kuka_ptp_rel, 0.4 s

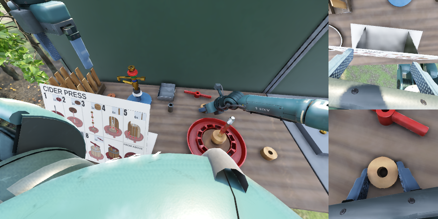R joints 84 17 -120 70 -93 24 13, 595 -25 16, 38 41 -83, 73 -68 0, 51. L joints 168 82 -134 117 -66 115 -144, 302 391 368, 0 0 -100, 0 -100 0, 110. Torso joints 393. Base. Head 22 50. Camera 100 28 536, 59 24 -77, 37 -93 0

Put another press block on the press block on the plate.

R: PTP_REL {A1 6.59, A2 3.45, A3 -1.09, A4 8.56, A5 -1.08, A6 1.97, A7 4.32}
R: GRIP(40.8)
L: PTP_REL {A1 0.06, A2 0.09, A3 0.02, A4 0.07, A5 -0.01, A6 0.07, A7 0.04}
